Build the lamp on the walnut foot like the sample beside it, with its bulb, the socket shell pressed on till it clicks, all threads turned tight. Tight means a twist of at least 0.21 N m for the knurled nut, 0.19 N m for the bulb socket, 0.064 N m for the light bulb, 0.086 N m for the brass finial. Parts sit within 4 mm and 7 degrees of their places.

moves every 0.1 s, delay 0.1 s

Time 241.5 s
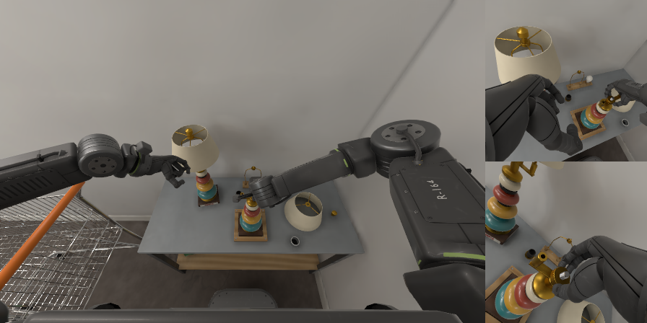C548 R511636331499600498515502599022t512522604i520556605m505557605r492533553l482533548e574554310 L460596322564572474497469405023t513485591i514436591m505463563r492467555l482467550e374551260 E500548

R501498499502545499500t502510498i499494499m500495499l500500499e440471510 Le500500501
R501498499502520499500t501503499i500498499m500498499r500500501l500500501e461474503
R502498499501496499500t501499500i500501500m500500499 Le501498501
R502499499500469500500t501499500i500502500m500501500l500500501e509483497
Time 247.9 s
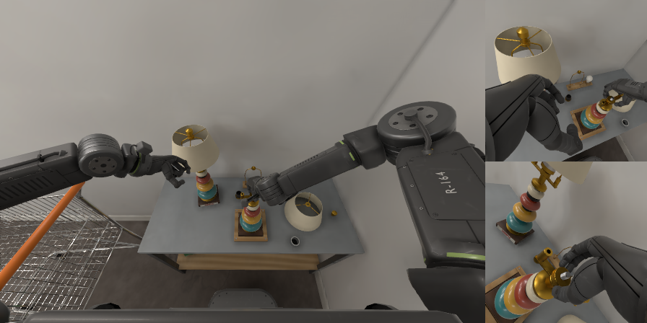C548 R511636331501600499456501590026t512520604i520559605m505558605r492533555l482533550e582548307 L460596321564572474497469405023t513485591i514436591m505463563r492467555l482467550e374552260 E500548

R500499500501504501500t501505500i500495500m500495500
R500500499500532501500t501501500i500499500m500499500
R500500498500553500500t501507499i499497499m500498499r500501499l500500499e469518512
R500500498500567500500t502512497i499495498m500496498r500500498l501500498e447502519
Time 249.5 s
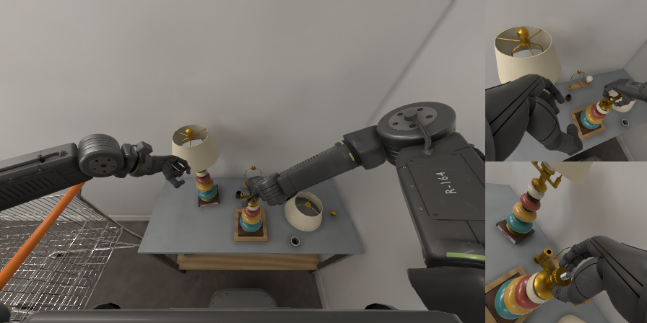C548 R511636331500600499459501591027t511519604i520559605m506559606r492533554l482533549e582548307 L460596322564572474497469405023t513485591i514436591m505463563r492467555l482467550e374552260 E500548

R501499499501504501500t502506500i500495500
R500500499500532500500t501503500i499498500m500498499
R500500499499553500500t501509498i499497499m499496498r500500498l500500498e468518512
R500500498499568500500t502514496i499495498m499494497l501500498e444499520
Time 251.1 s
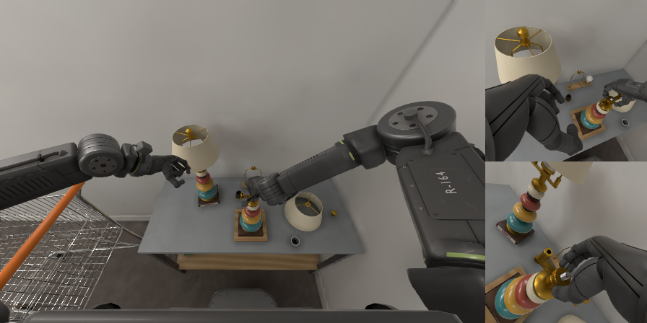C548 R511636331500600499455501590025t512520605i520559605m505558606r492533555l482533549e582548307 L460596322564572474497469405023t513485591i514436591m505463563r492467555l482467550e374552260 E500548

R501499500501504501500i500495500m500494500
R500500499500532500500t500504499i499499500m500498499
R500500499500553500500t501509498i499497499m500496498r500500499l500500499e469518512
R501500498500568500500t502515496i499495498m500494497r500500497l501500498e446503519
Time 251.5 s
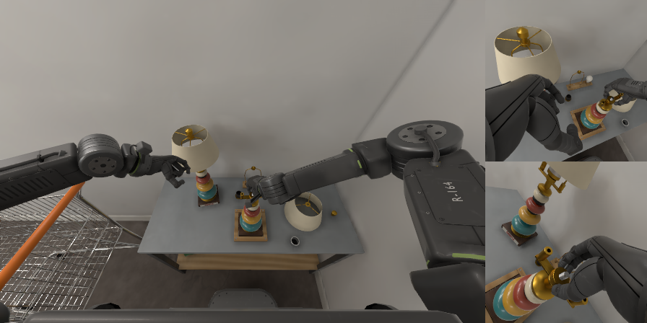C548 R511636332500600499477501597024t512521605i520557606m506557606r492533555l482533550e583556306 L460596322564572474497469405023t513485591i514436591m505463563r492467555l482467550e374552260 E500548

R501500499500572500500t502516496i499494498m499493497e428480521 Le500501501
R501499499501561500500t502515496r500500497l501500498e429472516
R501498499502545499500t501511497i499496499m500495498e441469510 Le499499501
R501498499502520499500t501504500i500499500m501498500r500500501l500500501e463473504
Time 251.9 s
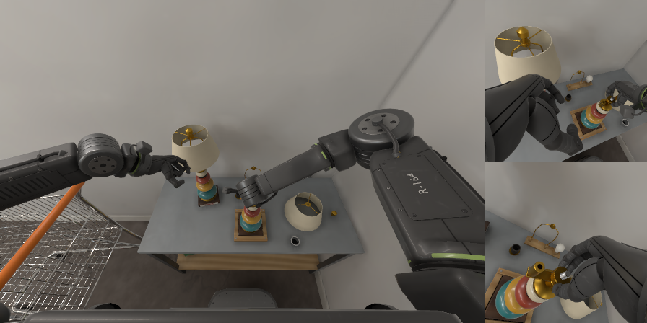C548 R511636331499600499543501590023t511522605i520557605m505557605r492533552l483533547e564549312 L460596322564572474497469405023t513485591i514436591m505463563r492467555l482467550e375552260 E500548

R502498500501496499500t501499500i500501500m501500500
R502499500500469500500t501498500i500501500m500501500
R502499499500447500500t501498500i500502500m500502500e533489494
R501499498500433500500t500498500i500502500m500503500e558503489
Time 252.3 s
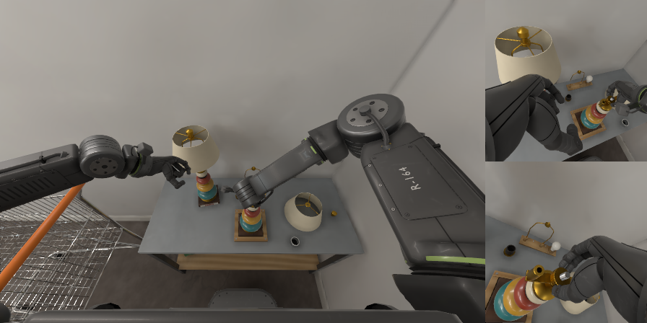C548 R511637332499600500526500597027t512519605i520559605m506559606r492533554l482533549e563544312 L460597322564572474497469405023t513485591i514436591m505463563r492467555l482467550e375553260 E500548

R502499498500429500500i500501500m500502500e572518483
R502499498501439500500e565522482
R503499499502454501500t501500500r500500501e550522483
R502498499502472501500l500500501
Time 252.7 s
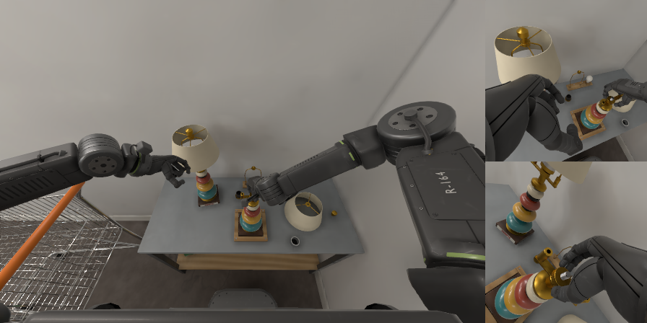C548 R511636331500600500455501589030t512518605i520560605m506561606r492533554l482533549e582548307 L460596322564572474497469405023t513485591i514436591m505463563r492467555l482467550e374552260 E500548

Rr500500501
hold
hold
hold
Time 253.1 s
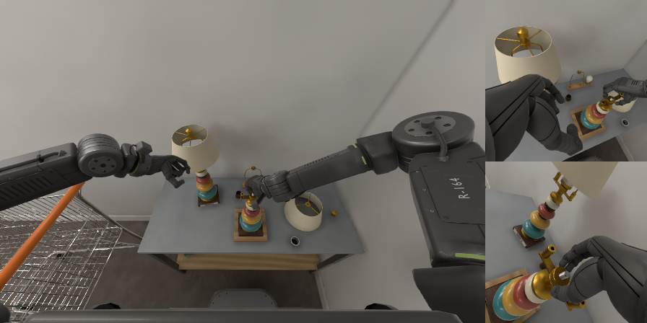C548 R511636332500600500448500586030t513518605i520560605m506561606r492533555l482533550e586550305 L460596322564572474497469405023t513485591i514436591m505463563r492467555l482467550e375552260 E500548

Rr500500501
R501500499500501500500t500505499i500498500m500496499e500504500
R501500499500508500500t500507499i500495500m500494499e504513499
R501500499500518500500t500506500m500494500e502523499 Le499498501
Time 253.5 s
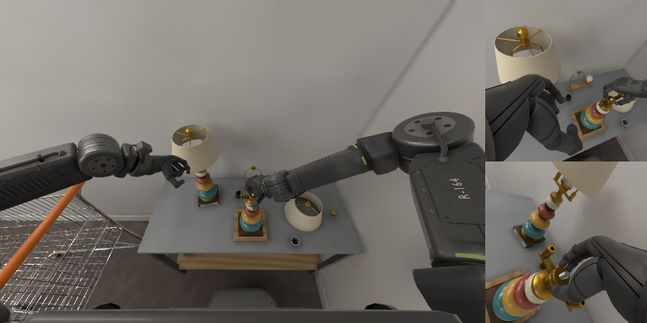C548 R511636332500600500450500586025t512520605i520558605m506558605r492533556l482533550e586551305 L460596322564572474497469405023t513485591i514436591m505463563r492467555l482467550e374552260 E500548

R501500499500537500500t501500500m499500500e488524505
R501500499499555500500t501505499m499498499r500500499e466516513
R500500499499568500500t502511497i499496499m499496498r500500498l500500498e444500520
R500500499500571500500t502515496i499494498m500494497r500500497e427480521 Le501500502
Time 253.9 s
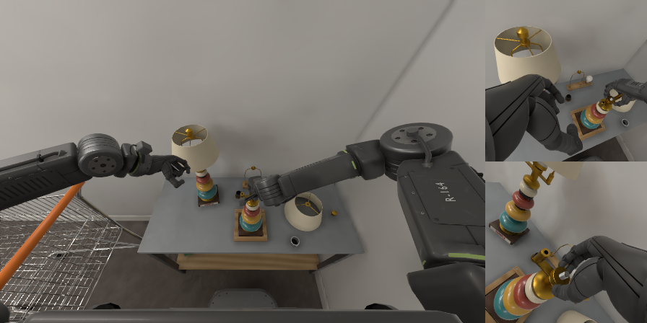C548 R511636332499600498496502600023t512521605i520557606m505557605r492533555l482533549e579556308 L460596322564572474497469405023t513485591i514436591m505463563r492467555l482467550e374552260 E500548

R500499499501561499500m500494498l501500498e428470516
R501498499502544499500t502511498i499495499m500495499e440470510 Le500499501
R501498499502520499500t501503500i500498500m500498500r500500501l500500501e462473504
R501498499501496499500t501499500i500501500m500501500
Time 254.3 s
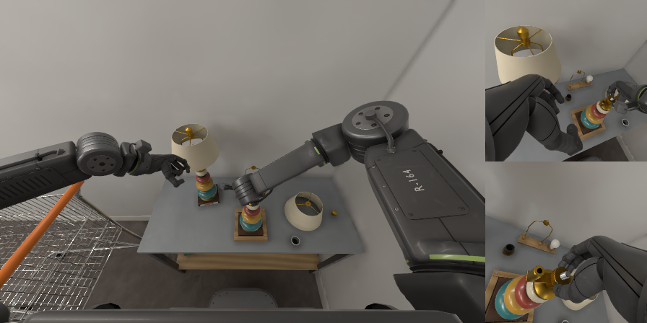C548 R511636331499600500549500587024t511521605i520557605m505557605r492533553l482533548e561548312 L460596322564572474497469405023t513485591i514436591m505463563r492467555l482467550e375552260 E500548

R502500500500469500500t501498500i500501500
R502500499500447500500t501498500i500502500m500502500e535490494
R501499499500432500500i500502500m500502500e559503489
R502499498500428500500e573517483
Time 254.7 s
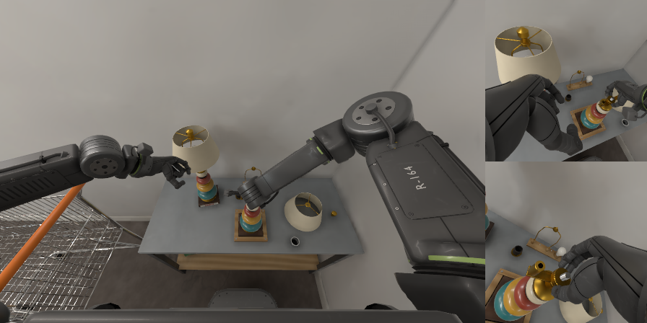C548 R511637332500600499508501600028t512518605i520559605m505559605r492533554l482533549e568544311 L460597322564572474497469405023t513485591i514436591m505463563r492467555l482467550e375552260 E500548

R502498498501438500500e568523481
R503499499502455501500t501504500i499497500m500497500r500500502l500500501e551522483
R502498499502480501500t501506500i499495500m500495500e533525488
R501499500501504501500t501506500i500495500e516527493
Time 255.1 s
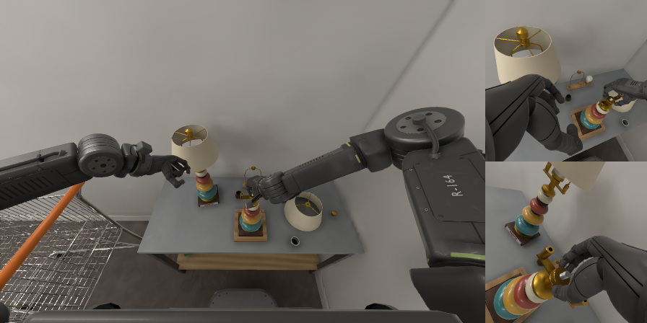C548 R511636332500600500454500589024t513520605i520557606m505557605r492533556l482533550e584550306 L460596322564572474497469405023t513485591i514436591m505463563r492467555l482467550e374552260 E500548

R500500499500532500500t500501500i500500499e494528502
R500500499499554500500t500507498i500497499m500498499r499501499e469518512
R500500498500568500500t502513497i499495499m500496498r500500498l500500498e445499520
R500500499501571500500t503516496i499493499m500494498r500500497l501500498e427480521 Le500501502
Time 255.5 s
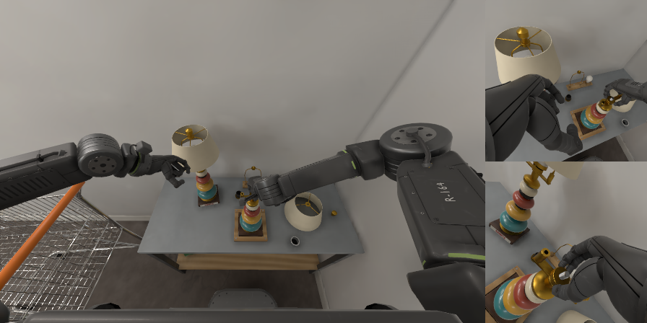C548 R511636332499600498496502600023t511521605i520557605m505556605r492534555l482533549e579556308 L460596322564572474497469405023t513485591i514436591m505463563r492467555l482467550e374552260 E500548

R500499499502561499500m500494498e429470517
R501498499502545499500t503511497i499494498m500495498l500500499e441470509 Le499500501
R501498499501520499500t501504499i500498499m500498499r500500501l499500500e463473504
R501499500501496499500t500499500i500501500m500501500l500500501
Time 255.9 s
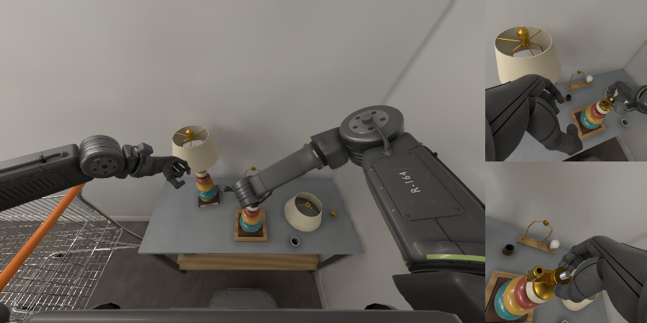C548 R511637331499600500548500587024t510521604i520557605m505557605r492533553l482533548e561548312 L460597322564572474497469405023t513485591i514436591m505463563r492467555l482467550e375552260 E500548

R502498500500469500500t501498500i500502500m500501500l500500501
R501499499500447500500t501498500i500502500m500502500e534490494
R501499498500433500500t501498500i500503500m500502500e559503489
R502499498500429500500e573517483
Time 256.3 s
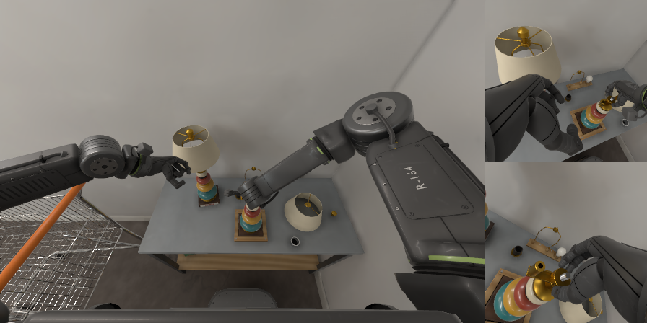C548 R511637332500600499497501600029t511518605i520560605m505559605r492533554l482533548e568544311 L460596322564572474497469405023t513485591i514436591m505463563r492467555l482467550e375552260 E500548

R503499498501439500500e567523481
R503499499501455501500t501504500i500497500m500497500r500500502l500500502e551521483
R502499499502480501500t501507500i500495500m500495500e533526487 Le500500501
R500499499501504501500i500495500m500495500
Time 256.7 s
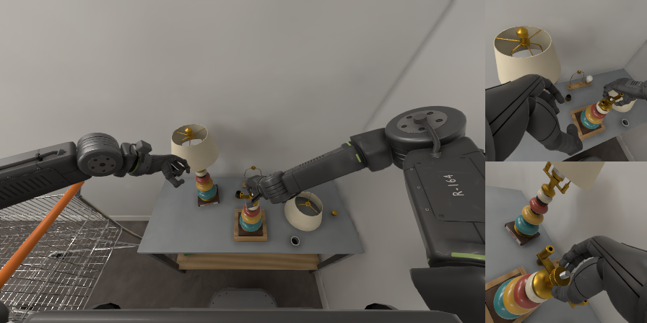C548 R511636332500600500454500589025t512520605i520558605m505557605r492533555l482533550e584550306 L460596322564572474497469405023t513485591i514436591m505463563r492467555l482467550e374551260 E500548

R500500499500532501500t501502500i499499500m500499500
R500500499500553500500t501507498i499498499m500498499r500500499l501500499e469517512
R500500499500568500500t502513497i499496499m500495498r500500497l501500498e447502519
R500499499500572500500t502515496i499494498m500494497
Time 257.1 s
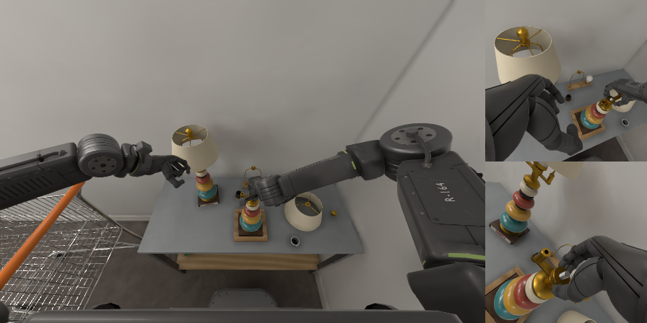C548 R511637332500600499496501600023t511521605i520557605m505556605r492533555l482533549e579557308 L460596322564572474497469405023t513485591i514436591m505463563r492467555l482467550e374552260 E500548

R500498499501561499500r500500497l501500498
R500498499502545499500t502511497i499495499m500495498l500500499e439468510
R501498499502520499500t501504500i500499500m500498500r500500501e458467505
R502498500501496499500t501499500i500501500m500500501l500500501
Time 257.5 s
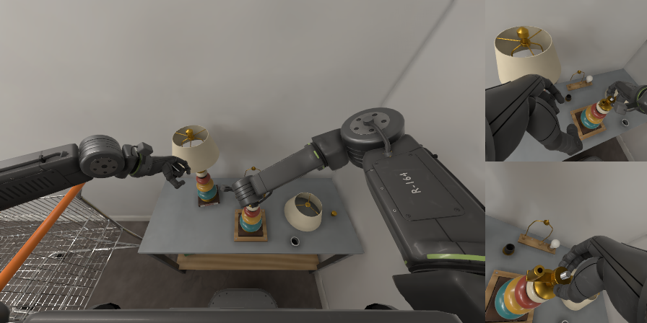C548 R511636331499600500548500588023t510521604i520557605m505557605r492533552l482533548e561548312 L460596322564572474497469405023t513485591i514436591m505463563r492467555l482467550e375552260 E500548

R502498500500469500500t502498500i500502500m500501500
R502499499500447500500t502498500i500502500m500502500e534488494
R502499498500433500500t501499500i500502500e559503489
R502499498500429500500e573518483
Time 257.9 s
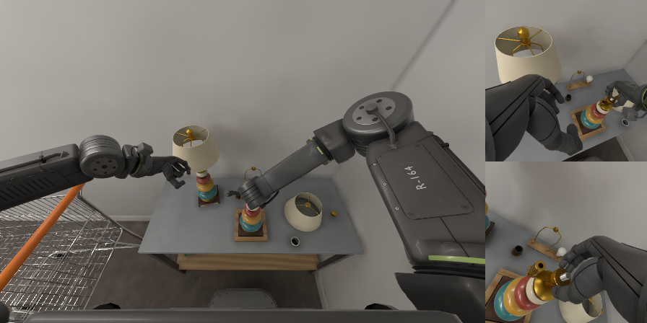C548 R511637332500600499507501600028t512518605i520559605m505559606r492533554l482533549e568544311 L460597322564572474497469405023t513485591i514436591m505463563r492467555l482467550e375552260 E500548

R502499498501439500500e565522482
R502499499502455501500t501504500i500498500m500496500r500500502l500500502e550524483
R502498499502480501500t501506500i500496500m500494500e533526487 Le500500501
R501499499501505501500t501506500m500494500l500500501
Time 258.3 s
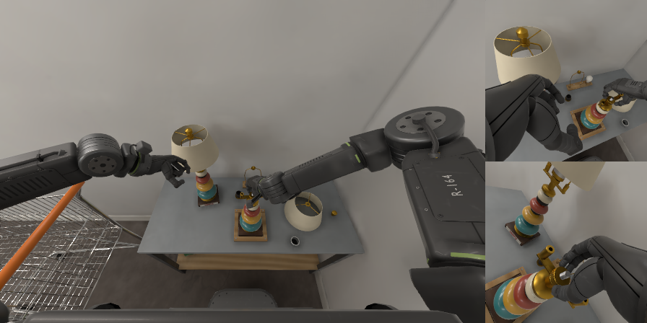C548 R511636332500600500454500589024t513520605i520558605m505557606r492533556l482533550e584550306 L460596321564572474497469405023t513485591i514436591m505463563r492467555l482467550e374552260 E500548

R501499499500532501500t500501499i500496500m500500499
R500500499499554500500t500506498i500499499m500496498r500501499e470517512
R500500499499567500500t502512497i499497499m500494497r500500498l500500498e446501519
R500500499500571500500t503516496i499495498m500492497r500500497e426481521 Le500501500
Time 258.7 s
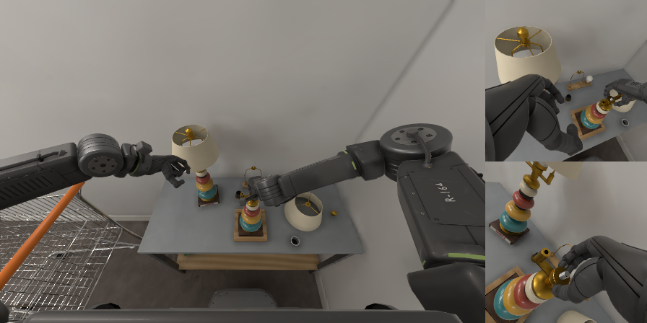C548 R511637332499600498506502600023t512521604i520557605m505556605r492534554l482533549e579557308 L460596322564572474497469405023t513485591i514436591m505463563r492467555l482467550e374552260 E500548

R500499499502561499500i499495499l501500498e428470517
R500498499502545499500t502511497i499496499m500494498e440469510
R501498499502520499500t501504500i500499500m500498500r500500501l500500501e462472504
R501498500501496499500t500499500i500501500m500501500
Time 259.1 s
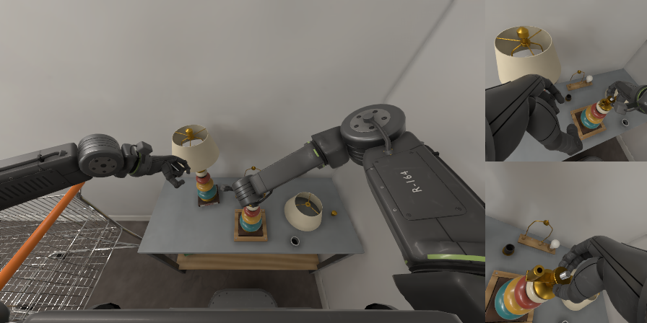C548 R511637332499600500548500588024t511521604i520557605m505557606r492533553l482533548e561548312 L460596322564572474497469405023t513485591i514436591m505463563r492467555l482467550e375552260 E500548

R502499500500469500500t501498500i500502500m500501500
R501499499500447500500t501498500i500502500m500502500e534490494
R501499498500433500500e559504489
R502499498500429500500i500499500e574517483
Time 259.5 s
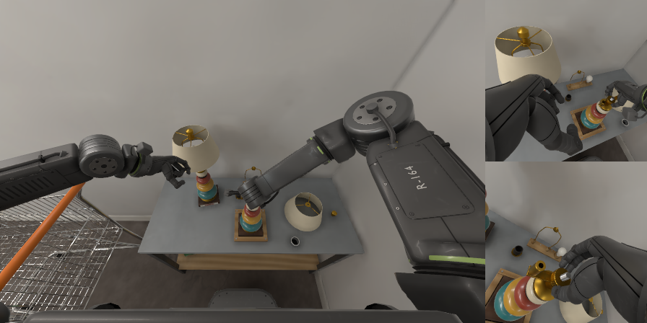C548 R511637332500600499497501600028t512518605i520559605m505559606r492534554l482533549e568544311 L460596322564572474497469405023t513485591i514436591m505463563r492467555l482467550e375552260 E500548

R503499498501439500500i500499500e565521482
R503498499502454501500i500501500m500501500r500500501e550521483
R502498499502473501500t501500500
R501499499501486501500
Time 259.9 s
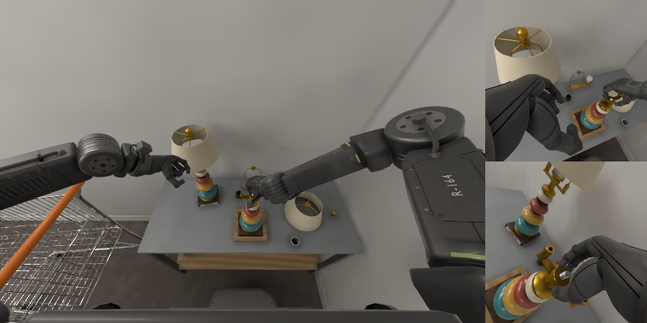C548 R511636332500600500452500588029t512518605i520559605m505560606r492533555l482533549e584550306 L460596321564572474497469405023t513485591i514436591m505463563r492467555l482467550e374552260 E500548

Rl500500501
hold
hold
hold
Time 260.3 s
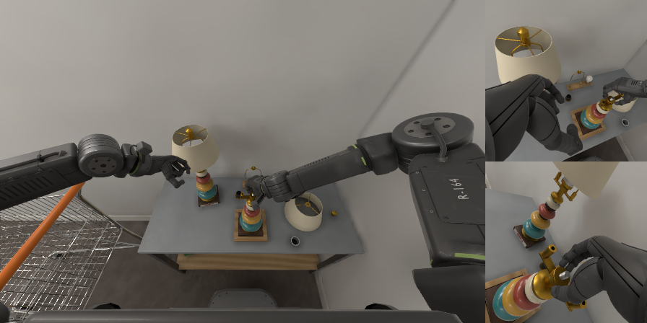C548 R511636332500600500448500585029t512518605i520560605m505560606r492534555l482533550e586550305 L460596322564572474497469405023t513485591i514436591m505463563r492467555l482467550e375552260 E500548

R501499499500508500500t500503500i500499501m500496500e503514499 Le499500502
R501499499500519500500t500506500i500496501m500494500
R501500499500538500500i500495500m500494499
R501500499499555500500t500500499i500493499m500499499e466516513
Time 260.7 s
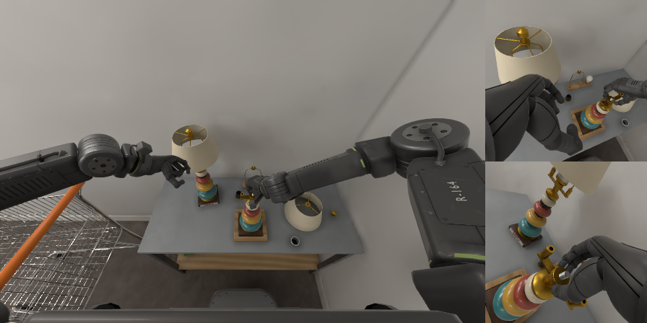C548 R511636332500600500469500595024t512520605i520557606m506556606r492534555l482533550e586555305 L460596322564572474497469405023t513485591i514436591m505463563r492467555l482467550e374552260 E500548

R500500498499568500500t501505499i499497499m500497499e443500520
R499500498500571500500t502511498i499496499m500495498r499500499l500500499e426479522 Le500501501
R500499498501561499500t503516496i499494498m499492497r500500497l501500498e428470517
R501498499502545498500t503512497i499495499m500494498r500500498e442470510
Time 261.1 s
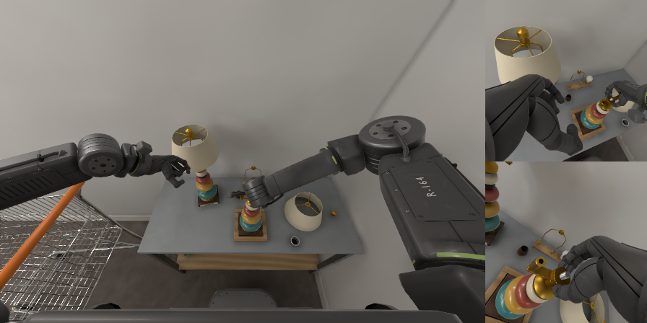C548 R511637331499600499538502592022t511521604i520556605m505556605r492533553l482533549e568553311 L460597321564572474497469405023t513485591i514436591m505463563r492467555l482467550e375553260 E500548

R501498499502520499500t501503500i500498500m500498500r500500501l500500501e463474504
R501499499501496499500t500498500i500501500m500501500r500500502
R501499500500468500500t501497500i500501500m500501500
R501499499500447500500t501497500i500502500m500502500e534489494
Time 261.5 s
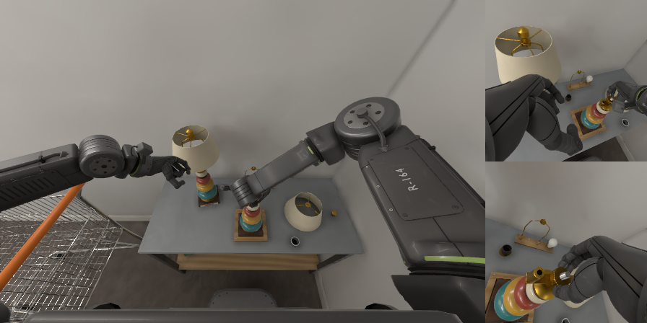C548 R511637332500600500540500592026t511519605i520557606m505558606r492533555l482533550e561546312 L460597321564572474497469405023t513485591i514436591m505463563r492467555l482467550e375552260 E500548

R501499498500433500500i500502500e559503489
R502499497500429500500t500499500i500502500e573518483
R503498498501439500500t500501500i500502500m500502500e565520482
R503498499502455501500t501504500i499496500m500496499r500500501e550521483
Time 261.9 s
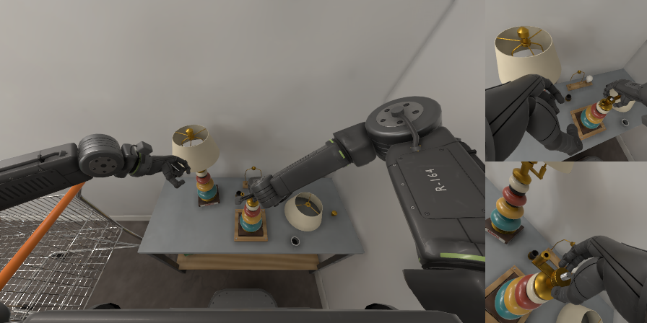C548 R511637331501600499471501596030t511517605i520560606m505559606r492533555l482533550e579547308 L460596321564572474497469405023t513485591i514436591m505463563r492467555l482467550e375552260 E500548

R502498500502480501500t501506500i499494500m500493499e532525487 Le500501502
R500499500501504501500t501506500i500494500
R500500499500532501500t501503499i500497499m500499499
R500500498499553500500t501509498i499496498m500498498r500500499l500500499e469517512
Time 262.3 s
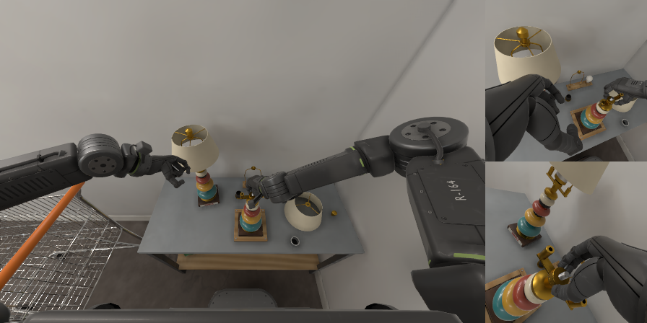C548 R511636332500600500463500593024t512519605i520556606m505556606r492533556l482533550e585554305 L460596321564572474497469405023t513485591i514436591m505463563r492467555l482467550e374552260 E500548

R501500498499568500500t502514496i499495498m500495498r500500497l500500498e446502519
R500500499500572500500t503515496i499493498m500494498l501500498e427480521 Le500500502
R500499499501561499500m500493498r500500497l501501498e428472516
R501498499502545499500t502510498i499494499m500495499e440470510 Le500498501
